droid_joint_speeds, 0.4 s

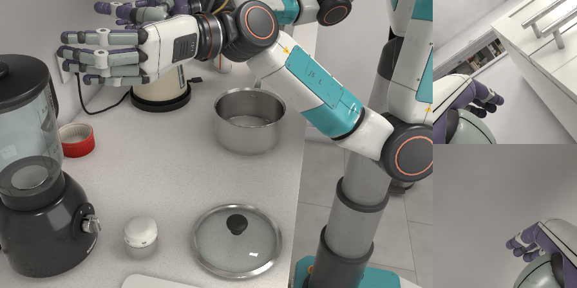R joints 23 16 -36 89 3 -8 126, 609 36 1211, 36 92 17, 93 -33 -18, 93, tips 15 -10 122, 21 103 119, 4 105 123, -13 105 119, -28 102 98. L joints -2 19 18 127 -35 -49 136, 478 467 1363, 98 11 14, 11 -99 -2, 93, tips 15 10 122, 21 -103 119, 4 -105 123, -13 -106 119, -28 -102 98. Torso joints 666. Camera 215 903 1564, 18 -76 -62, -97 -23 1

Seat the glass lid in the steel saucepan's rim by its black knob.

[0.00, 0.00, 0.00, -0.01, 0.00, 0.01, 0.00, 0.00, 0.000, 0.000, 0.000, 0.000, 0.000, 0.000, 0.000, 0.000, 0.000, 0.000, 0.000, 0.000, 0.000, 0.000, 0.000, -0.34, -0.04, -0.19, 0.12, -0.37, 0.01, -0.23, 0.14, 0.000, -0.028, 0.000, 0.000, 0.026, 0.008, 0.000, 0.028, 0.000, 0.000, 0.029, 0.000, 0.000, 0.020, 0.011, 0.003]
